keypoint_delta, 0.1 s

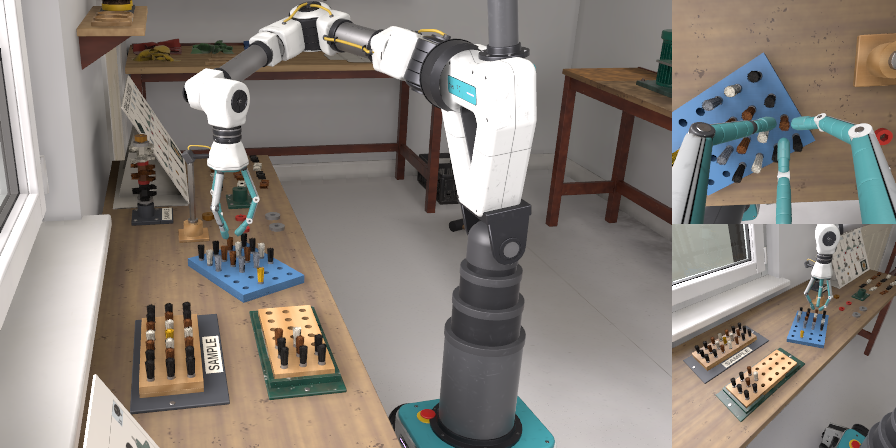R -216 632 1546, 0 100 0, 36 0 93, 21, tips 0 -17 200, 14 8 199, -14 8 199. Base. Camera 700, 1 37 93, 100 -2 0

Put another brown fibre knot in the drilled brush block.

R500514500498501495501501504t500500500i500500500m500500500 B500500500
